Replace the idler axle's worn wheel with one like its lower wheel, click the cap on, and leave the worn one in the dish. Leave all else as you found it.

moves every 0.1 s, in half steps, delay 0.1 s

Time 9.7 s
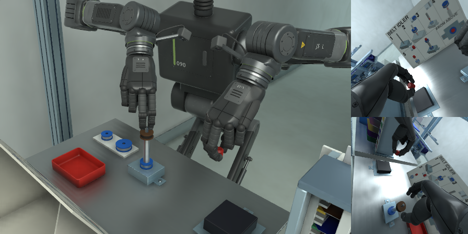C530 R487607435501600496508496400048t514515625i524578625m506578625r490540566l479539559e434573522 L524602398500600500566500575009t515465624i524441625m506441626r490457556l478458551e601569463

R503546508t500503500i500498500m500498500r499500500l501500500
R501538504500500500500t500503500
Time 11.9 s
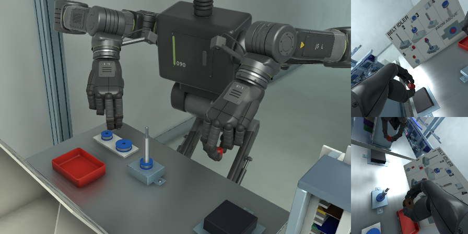C530 R465612436500600499514499401020t515529624i523563625m506565625r490540559l479540553e424577527 L524602398500600500566500575009t515466624i524441625m507441625r490457556l478458551e601569463

R403546503502492502500
R424570504502492502500r499501499l500501499
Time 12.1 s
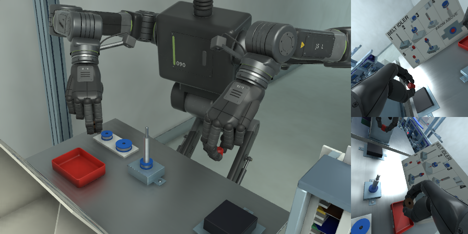C530 R454615436500600500516500401020t515529624i523563625m506565625r490541557l479541552e420581530 L524602398500600500566500575009t515466624i524441625m507441625r490457556l478458551e601569463

R452586502502494502500
R478584504
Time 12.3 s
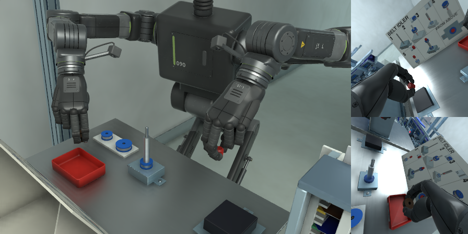C530 R447623436500600501519501402020t515529624i523563625m506565625r490542557l478541552e416586532 L524602398500600500566500575009t515466624i524441625m507441625r490457556l478458551e601569463

R496562503500498500500r500502499
R501530504
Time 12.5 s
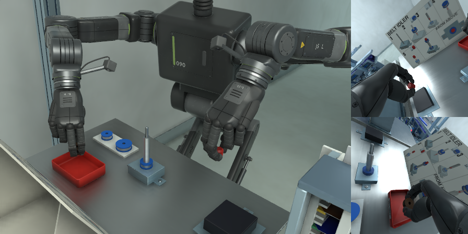C530 R446632436499600502520502402020t515529624i523563625m506565625r490542556l478542552e415590533 L524602398500600500566500575009t515466624i524441625m507441625r490457556l478458551e601569463

hold
hold
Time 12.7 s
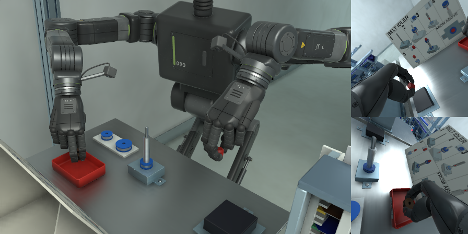C530 R446634436500600502521502402020t515529624i523563625m506565625r490543556l478542551e414592533 L524602398500600500566500575009t515466624i524441625m507441625r490457556l478458551e601569463

L499498504
R498500502
R498518502
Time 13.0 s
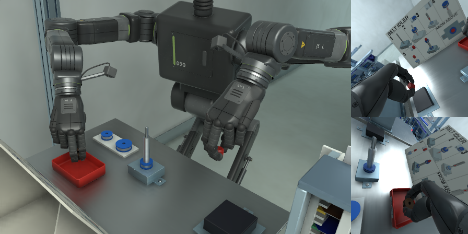C530 R446634436500600501520501402020t515529624i523563625m506565625r490543556l478542551e414592533 L524602398500600500566500575009t515466624i524441625m507441625r490457556l478458551e601569463

R500536502
R501540504
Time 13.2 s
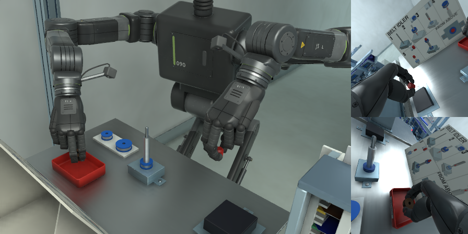C530 R446635436500600501520501402020t515529624i523563625m506565625r490543556l478542551e414593533 L524602398500600500566500575009t515466624i524441625m507441625r490457556l478458551e601569463

R499530504t500507498i500497499m500496499
R499516504500500500500t500502500i500499500m500499500
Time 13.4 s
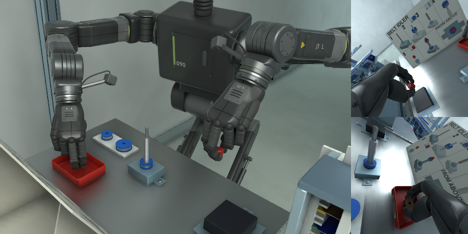C530 R446640436500600502520502402020t515529624i523563625m506565625r490543556l478542551e414595533 L524602398500600500566500575009t515466624i524441625m507441625r490457556l478458551e601569463

R500508502t500499500i500501500m500501500
Rt500499500i500501500m500501500
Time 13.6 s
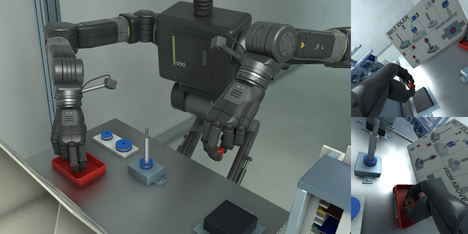C530 R446642437500600502520502402021t515528624i524563625m506566625r490543556l478542551e414597534 L524602398500600500566500575009t515466624i524441625m507441625r490457556l478458551e601569463

Rt500498500i500502500m500502500
Rt500498500i500503500m500502500
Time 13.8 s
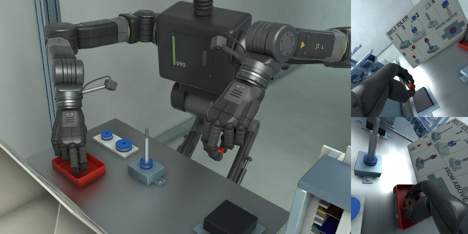C530 R446643436500600502520502402023t515527624i524564625m506567625r490543556l478542551e414597533 L524602398500600500566500575009t515466624i524441625m507441625r490457556l478458551e601569463

Rt500496500i500504500m500504500
hold
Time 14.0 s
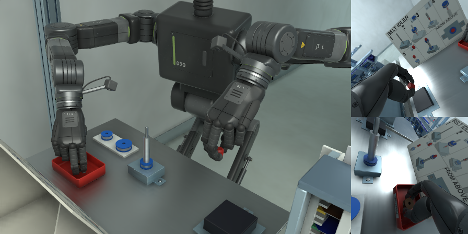C530 R446643436499600502520502402026t515526624i524565625m506568625r490543556l478542551e414597533 L524602398500600500566500575009t515466624i524441625m507441625r490457556l478458551e601569463

Rt500498500i500503500r500499501l500499501
R499494504i500503500r500500503l500499504
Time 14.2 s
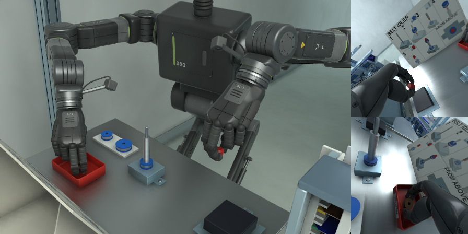C530 R446643436499600502520502402031t515523624i524568625m506571625r490543556l478542551e414597533 L524602398500600500566500575009t515466624i524441625m507441625r490457556l478458551e601569463

R499476504r500499504l500499503
R499454504r500497505l501498503
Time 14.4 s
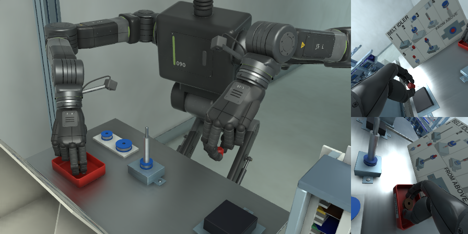C530 R446642437499600502520502402033t515523624i524570625m506571625r490543558l478540554e414597533 L524602398500600500566500575009t515466624i524441625m507441625r490457556l478458551e601569463

R501440508500502500500t500499500r500498505l501498503
R505438519500504500500t500497500i500503500m500503500r500499505l501499503e496464511
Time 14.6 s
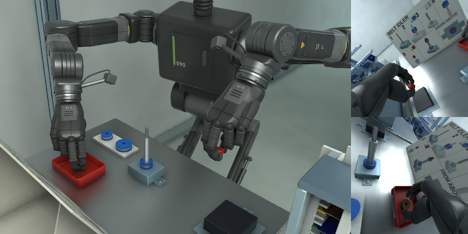C530 R446637437499600502520502402033t515523624i524571625m506571625r490541561l478539555e414595533 L524602398500600500566500575009t515466624i524441625m507441625r490457556l478458551e601569463

R514456550498506498500t500492500i500508500m500507500e475468534
R524478583496508499500i500507500r500500502l500500502
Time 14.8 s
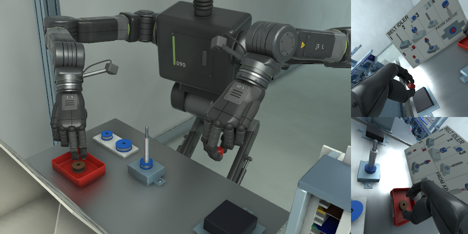C530 R447631439499600501519501402037t515521624i524573625m506573626r490540564l479539558e414591534 L524602398500600500566500575009t515466624i524441625m507441625r490457556l478458551e601569463

R529492603496510499500m500504500
R531494606496512499500r500500501
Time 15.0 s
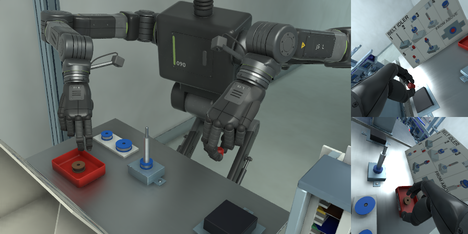C530 R449630448500600500516500401047t515516624i524578625m506577626r490540565l479539559e409589540 L524602398500600501566500575009t515466624i524441625m507442625r490457556l478458551e601569463

R531494604496512499500
R532498600498510498500
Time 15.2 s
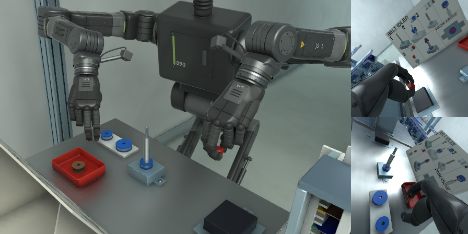C530 R453629458500600498511498401048t515515624i524578625m506578626r490540566l478538559e405587547 L524602398500600500566500575009t515466624i524441625m507442625r490457556l478458551e601569463

R524514575498508500500
R514528546498506500500
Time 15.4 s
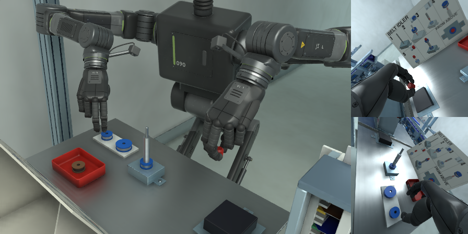C530 R456630468500600496508496400048t515515624i524578625m506578626r490540566l478538559e402587553 L524602398500600500566500575009t515466624i524441625m507442625r490457556l478458551e601569463

R505524521
hold
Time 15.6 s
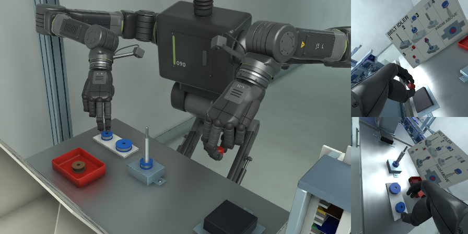C530 R457633471500600495506495400048t515515624i524578625m506578626r490540566l478538559e400588555 L524602398500600500566500575009t515466624i524441625m507442625r490457556l478458551e601569463

hold
hold
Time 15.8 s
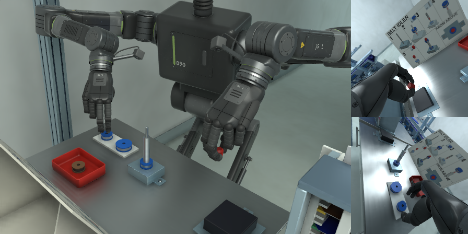C530 R457633472500600496506496400048t515515624i524578625m506578626r490540566l478538559e400589556 L524602398500600500566500575009t515466624i524441625m507442625r490457556l478458551e601569463

hold
R501498504
R501506504t500501500m500499499
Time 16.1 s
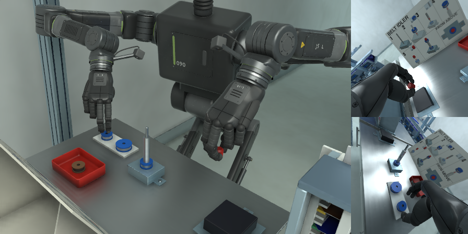C530 R457633472500600496506496400048t515515624i524578625m506578626r490540566l478538559e400589556 L524602398500600500566500575009t515466624i524441625m507442625r490457556l478458551e601569463

R503522504t501506500i500497500m500497499r500500499l500501500
R505536503t500502500i500498500m500498500r500499500
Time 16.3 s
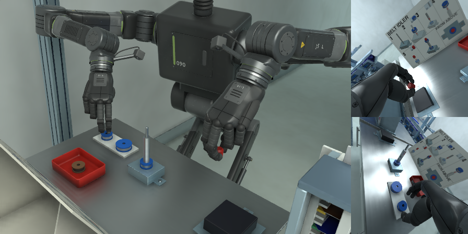C530 R457634472500600496506496400047t515516624i524578625m506577625r490540566l478539559e400589556 L524602398500600500566500575009t515466624i524441625m507442625r490457556l478458551e601569463

R503538504t500502500r500499500
R500530502t500506500i499497500m500497500r500500499l501500499
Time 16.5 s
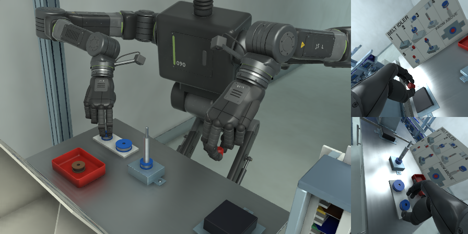C530 R458639472500600496506496400043t515518624i524577625m506576625r490540566l478539559e400591555 L524602398500600500566500575009t515466624i524441625m507442625r490457556l478458551e601569463

R498516502t500504500i500495500m500496500r500501500l501500500
R501506504t500504500m500495500
